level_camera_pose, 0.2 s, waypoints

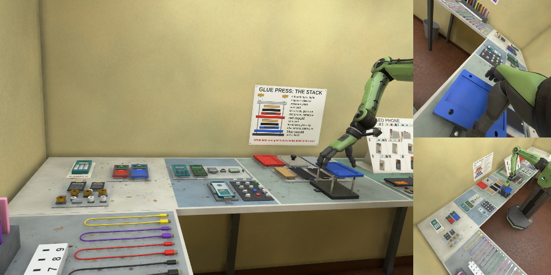R 568 373 1208, 3 100 0, -97 3 -23, 96, tips 15 -25 115, 21 119 115, 4 120 117, -13 120 113. Base. Camera 478, 2 23 97, 100 -7 0
R642593552503600500403503477096t500500500i500500500m500500500r500500500 B500500500

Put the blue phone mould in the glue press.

R643594552498600499403498477096t500499500m500499501r500499500
